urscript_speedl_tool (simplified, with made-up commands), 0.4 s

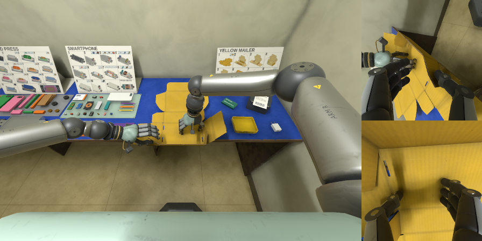R 56 622 422, -2 100 6, -100 -2 -2, 79, tips 0 -50 145, 23 48 147, 0 47 147, -23 48 147. L -133 563 333, 82 55 17, -53 83 -17, 52, tips 0 36 145, 23 -34 146, 0 -34 147, -23 -33 147. Base. Head 0 52. Camera 643, 0 79 62, 100 0 0

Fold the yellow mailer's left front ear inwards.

right: speedl(in_tool([0.000, 0.000, 0.000, 0.00, 0.00, 0.00]), a=5)
right: rq_move(97)
right: set_thumb([0.000, 0.000, 0.000])
right: set_index([0.000, 0.000, -0.002])
right: set_middle([0.000, 0.000, 0.000])
right: set_ring([0.000, 0.000, 0.000])
left: speedl(in_tool([-0.015, -0.075, 0.066, -0.07, 0.10, -0.07]), a=5)
left: rq_move(153)
left: set_thumb([0.000, 0.021, 0.005])
left: set_index([0.000, -0.006, 0.003])
left: set_middle([0.000, -0.007, 0.003])
left: set_ring([0.000, -0.009, 0.003])
set_base([0.000, 0.000, 0.000])
set_head([0.00, 0.00])
